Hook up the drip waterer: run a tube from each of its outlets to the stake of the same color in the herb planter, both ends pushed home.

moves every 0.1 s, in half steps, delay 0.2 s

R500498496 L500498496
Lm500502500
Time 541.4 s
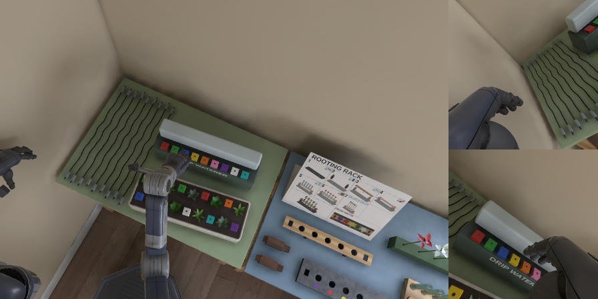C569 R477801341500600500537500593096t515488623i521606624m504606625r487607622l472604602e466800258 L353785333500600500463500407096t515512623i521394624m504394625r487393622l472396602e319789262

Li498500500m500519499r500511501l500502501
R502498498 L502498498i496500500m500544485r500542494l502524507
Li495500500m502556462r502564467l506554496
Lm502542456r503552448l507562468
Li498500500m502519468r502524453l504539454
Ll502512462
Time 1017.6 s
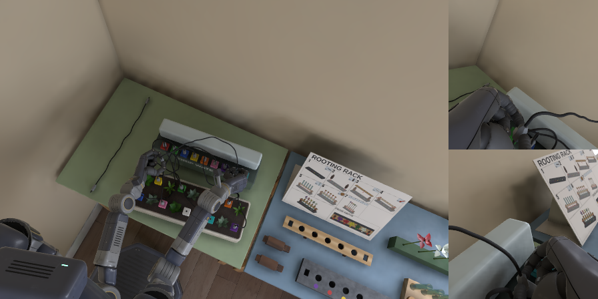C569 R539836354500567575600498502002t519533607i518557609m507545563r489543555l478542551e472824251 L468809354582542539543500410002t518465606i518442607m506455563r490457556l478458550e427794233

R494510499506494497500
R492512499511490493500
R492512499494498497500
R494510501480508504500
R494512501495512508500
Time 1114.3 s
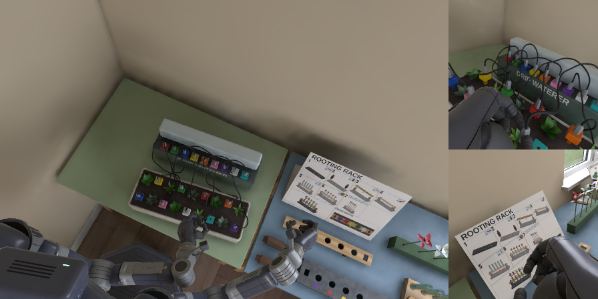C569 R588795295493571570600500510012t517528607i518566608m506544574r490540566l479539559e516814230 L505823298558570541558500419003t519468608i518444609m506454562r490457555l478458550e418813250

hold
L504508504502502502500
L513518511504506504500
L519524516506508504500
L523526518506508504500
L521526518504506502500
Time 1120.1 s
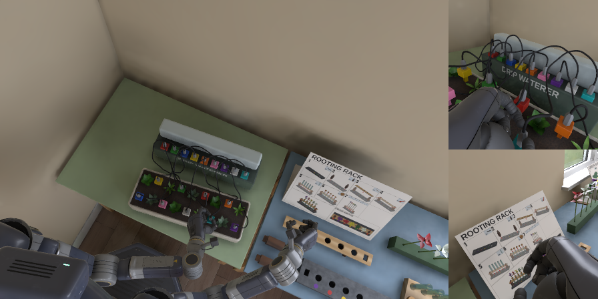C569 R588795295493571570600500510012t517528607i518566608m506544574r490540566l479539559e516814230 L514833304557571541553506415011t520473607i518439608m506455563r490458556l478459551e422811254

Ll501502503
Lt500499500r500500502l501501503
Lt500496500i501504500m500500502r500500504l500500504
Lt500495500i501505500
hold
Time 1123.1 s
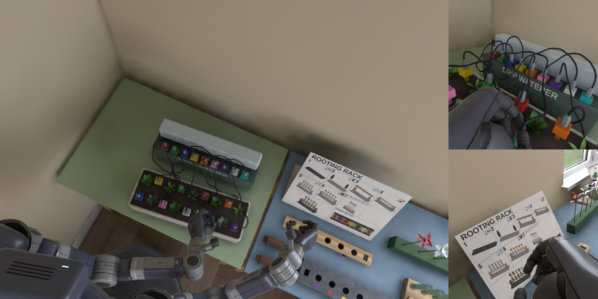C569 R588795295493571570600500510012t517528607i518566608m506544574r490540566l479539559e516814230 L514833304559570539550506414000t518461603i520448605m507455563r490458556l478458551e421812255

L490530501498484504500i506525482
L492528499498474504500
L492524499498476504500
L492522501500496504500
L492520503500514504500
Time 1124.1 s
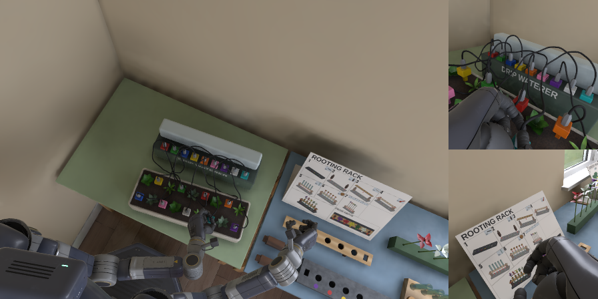C569 R588795295493571570600500510012t517528607i518566608m506544574r490540566l479539559e516814230 L514833304558570541553506415000t518461603i519448605m507455563r490457556l478458551e422811254

L492508501t501488494i502510494m500501505r500502503l501502502
L492504501t500503502i499494501m500501510r500501505l501501505
L490500497t499509502i498488501m500500507r500502506l501502504
L473496484t499510503i498486502m500500503l500501503
L456494472t498510502m499500502r500500502
L468494477500502500500t500503501i500497501r500500502l500500502
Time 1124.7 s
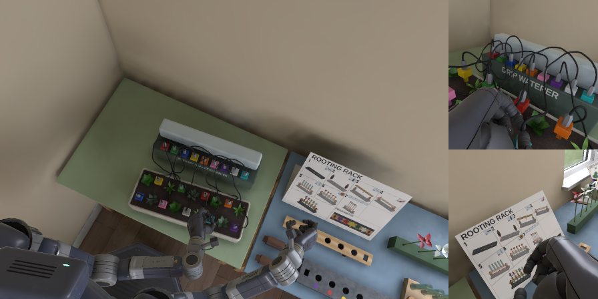C569 R589795295493571570600500510012t517528607i518566608m506544574r490540566l479539559e516814230 L513833304557571541553506416003t518466606i518440607m507456571r490459561l478460555e420812254

Li500501500m500500503r500500502
L498500500t500498499m500500502
Lr500500502l501500502
Lr500500502l501501502
L504498504t501496498i501504498m500500499r500500501l501500501
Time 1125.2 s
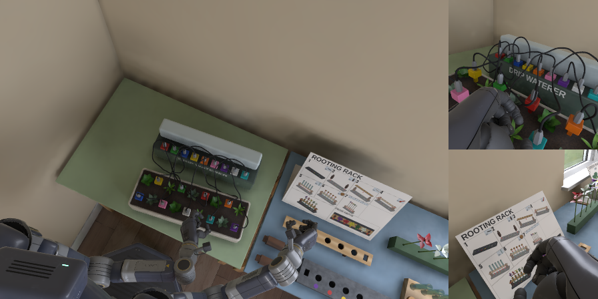C569 R588795295493571570600500510012t517528607i518566608m506544574r490540566l479539559e516814230 L508832300557571541553506415011t518471607i518435608m506457574r490459564l478460558e417815253

L511496509t500498500i500502500m500500501r500500501l500500501
L515498511t501495498i501506498m500500499r500500499l500500499
L515498511t500501501i500500501m500500501r500500501l500500501
L515498511t500496499i500505498m500500499r500500499l501500499
L513498511t499502501i499498501m500500501r500500501l500500501
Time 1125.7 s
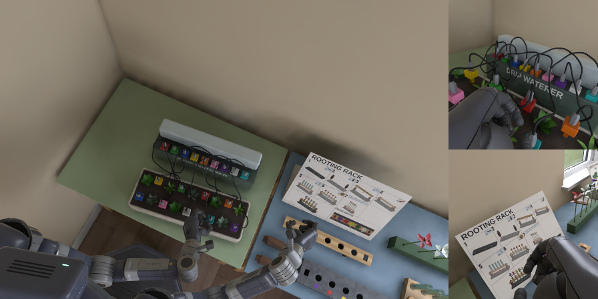C569 R588795295493571570600500510012t517528607i518566608m506544574r490540566l479539559e516814230 L511832302557571541553506415004t518467605i518439607m506457574r490459566l478461559e420812254

L508498505t500502501e512490495
hold
hold
Ll501500500
Lt500496500i501504500
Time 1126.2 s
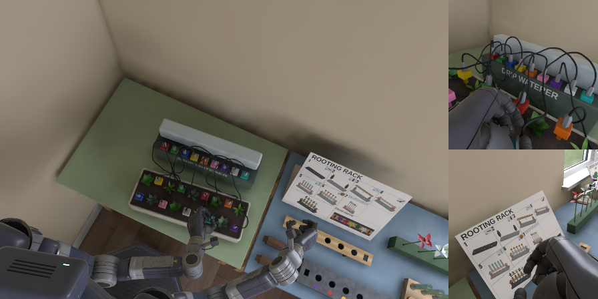C569 R588795295493571570600500510012t517528607i518566608m506544574r490540566l479539559e516814230 L514832304557571541553506415007t518469606i518437608m506457574r490460566l478461560e422811254

Lt500495500i501505500
L498498500
Li500505500
Li500505500
Lt500499500i500505500
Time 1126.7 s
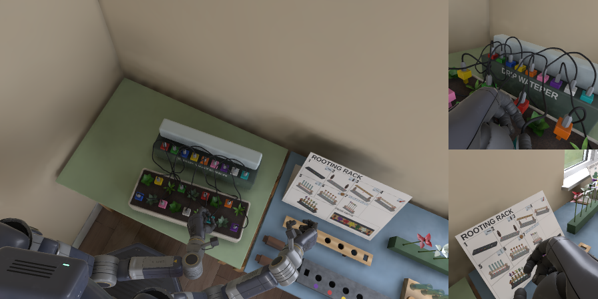C569 R588795295493571570600500510012t517528607i518566608m506544574r490540566l479539559e516814230 L514832304557571541553506415000t518464606i519442608m506457574r490459566l479461560e422811254

Lt500498500i501505500
Lt500497500i501505499
Lt500496500i501505499
Lt500495499i501505498
Lt500494496i501507496m500500499r500500499l500500499
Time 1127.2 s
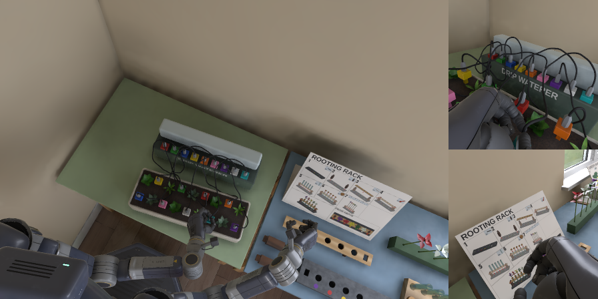C569 R588795295493571570600500510012t517528607i518566608m506544574r490540566l479539559e516814230 L514832304557571541553506415000t518464607i519447609m506457574r490459566l479461560e422811254

Lt502482488i503517487m500500497r500500497l500500498
Lt504473479i506524478l501500497
Lt505471477i507526476m500500497r500500497
Lm500500497r500500497l501499497
Lt504473479i506525478m500500497r500500497
Lm500500497r500500497l500500498
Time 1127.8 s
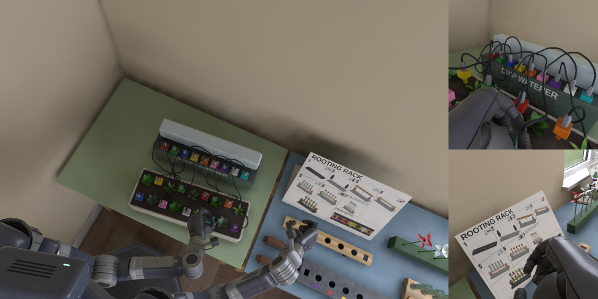C569 R589795295493571570600500510012t517528607i518566608m506544574r490540566l479539559e516814230 L514832304557571540553506415000t518461605i519448607m506457571r490460563l479461557e422811254

Lm500500497r500500497l500500498
L496498500m500500497l500500498
L496500500m500500497r500499497l500499498
L496502500500498500500m500500497l500499498
L496508500500488500500m500499498r500499498
L496516500500482500500m500499498r500499498l500499499
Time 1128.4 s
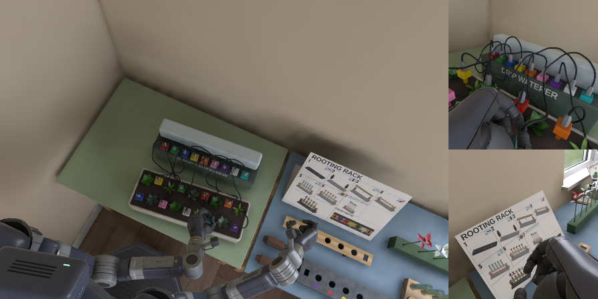C569 R588795295493571570600500510012t517528607i518566608m506544574r490540566l479539559e516814230 L514832304557571541553506415000t518461605i519448607m506457565r490459558l479460553e422811254

L494522499500496500500l500499499
L494528499500516502500m500499499r499499499
L492532501498526502500t504475481i506524480r499499499
L490536501498522504500t504475482
L490536499498504504500r500499500
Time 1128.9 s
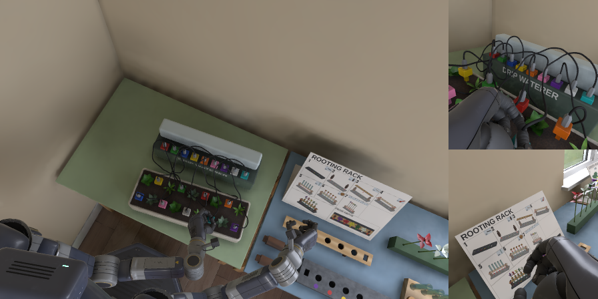C569 R588795295493571570600500510012t517528607i518566608m506544574r490540566l479539559e516814230 L515833304559570541552506415000t518460604i520449605m506455563r490458556l478458551e423810254

L488536499497484506500i506524481
L490534497497476506500
L490530495499478506500
L492528497500496504500
L492526501498512504500
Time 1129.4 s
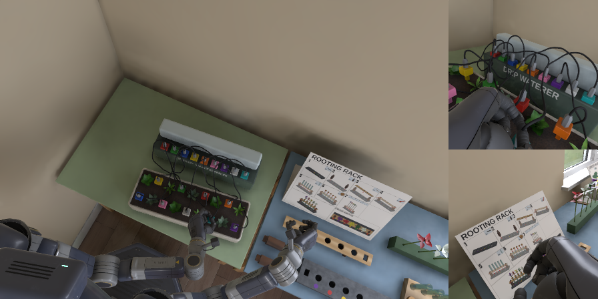C569 R588795295493571570600500510012t517528607i518566608m506544574r490540566l479539559e516814230 L515833304556570544557506418000t518460604i520449605m506455563r490457556l478458551e423810254

L492526501498514504500
hold
hold
L492518499i506523481
L492510499t502483489i503516488m500500502r500501502l500501501
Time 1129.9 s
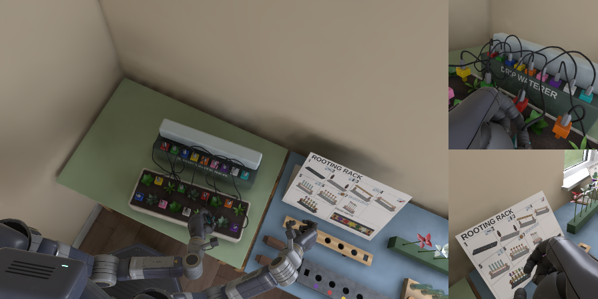C569 R588795295493571570600500510012t517528607i518566608m506544574r490540566l479539559e516814230 L515833304558570541553506415000t518460604i520449606m506455563r490457556l478458551e422811254

L492504499t500498498i500499498m500501504r500501504l501501503
L490498497t499510502i498486501m500501509r500503507l501503506
L483496490t499514504i497483502m500500506r500502507l501502507
L475494484t499514504i498485502m500500503r500501505
L468484477t500507501i499494501m500500502r500500502
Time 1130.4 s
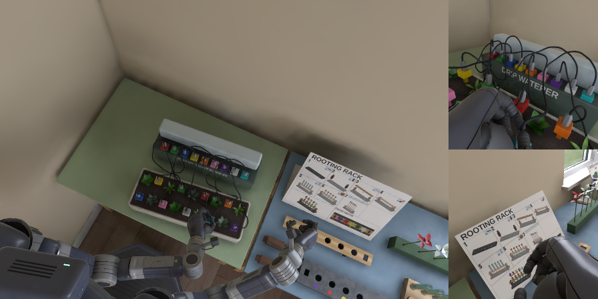C569 R589795295493571570600500510012t517528607i518566608m506544574r490540566l479539559e516814230 L514832304557572540553506415000t518464605i519442606m507456569r490459561l479461555e422811254

L460474472t500501499i500500501m500501504r500500502l500500501
L455460468t500498499i500502500
L449448463e474510480
L441438461
L435432466
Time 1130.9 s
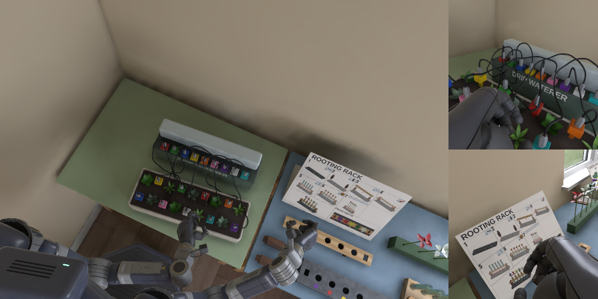C569 R588795295493571570600500510012t517528607i518566608m506544574r490540566l479539559e516814230 L504825297557571540552506415013t517473607i517433608m506457574r490460566l478461559e415815252

L428436494498504498500
R496500500 L426444526496508498500
R486500505500502500500e495504494 L428454546496508498500
R471500508500504500500 L434460548498508496500
R459502507500506500500 L442466541498508496500
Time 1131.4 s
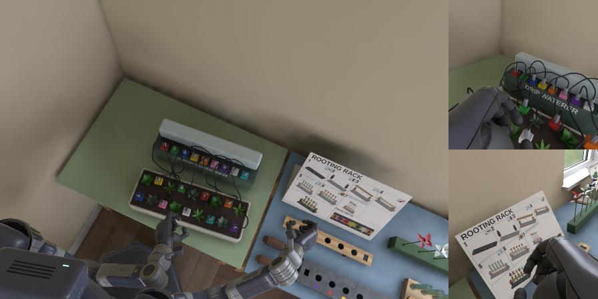C569 R587795296493571570600500509012t517528607i518566608m506544574r490540566l479539559e516815229 L484808297560571536548503413012t517473607i517433608m506457574r490460566l478461559e404821252

R449504510500508500500 L451470536498506498500
R439506513500510500500 L459474529498504500500
R430506518500512500500 L468480523498502500500
R422508519500514500500 L481490512
R416508521500514500500 L494498503500500498500
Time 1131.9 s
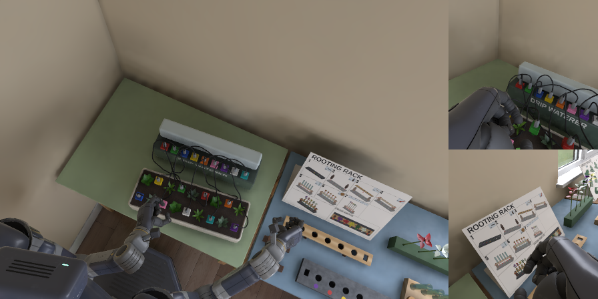C569 R575797298499571571600500502012t517528607i518566608m506544574r490540566l479539559e509819230 L472801306563571531543500410012t517473607i517433608m506457574r490460566l478461559e400823256

R418508519500512500500
R424506518500512500500
R434506516498510500500 L498498498
R444506515498508500500
R455504512500508500500
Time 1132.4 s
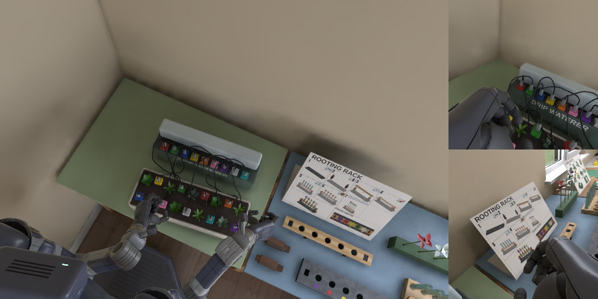C569 R555799304508570570599500489012t517528607i518566608m506544574r490540566l479539559e495825232 L471800307564571531543500410012t517473607i517433608m506457574r490460566l478461559e400824256

R463502507500506500500
R478500504
hold
hold
hold
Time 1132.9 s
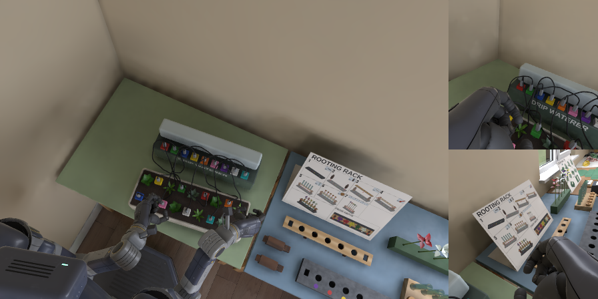C569 R546800306512571570599500484012t517528607i518566608m506544574r490540566l479539559e490826232 L471800307564571531543500410012t517473607i517433608m506457574r490460566l478461559e400823256

hold
hold
hold
hold
hold
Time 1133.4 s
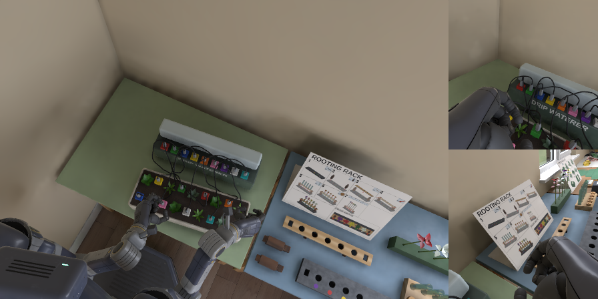C569 R546800306511571569599500484012t517528607i518566608m506544574r490540566l479539559e490826232 L471800307564571531543500410012t517473607i517433608m506457574r490460566l478461559e400823256

hold
hold
hold
hold
hold
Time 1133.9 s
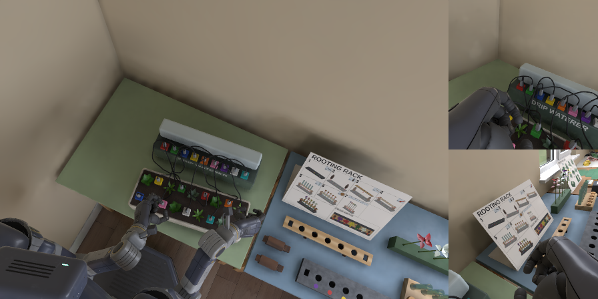C569 R546800306511571569599500484012t517528607i518566608m506544574r490540566l479539559e490826232 L471800307564571531543500410012t517473607i517433608m506457574r490460566l478461559e400823256

done
